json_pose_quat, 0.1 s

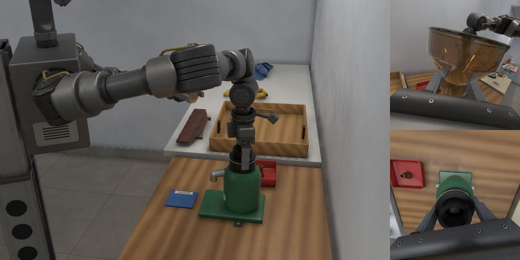R 557 -303 959, 0 0 -100, -20 -98 0, 77. L 505 23 1050, 34 -94 0, -94 -34 0, 50. Base. Camera 134 -1313 1553, 24 88 -42, 96 -28 -2
{"right": {"position": [0.557, -0.303, 0.959], "rotation": [0.000, -0.995, 0.103, -0.001], "gripper": 0.077}, "left": {"position": [0.505, 0.023, 1.050], "rotation": [0.405, 0.579, -0.406, 0.579], "gripper": 0.050}, "base": [0.000, 0.000, 0.000]}

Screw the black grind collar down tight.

{"right": {"position": [0.558, -0.303, 0.959], "rotation": [0.003, -0.995, 0.103, 0.002], "gripper": 0.088}, "left": {"gripper": 0.040}}
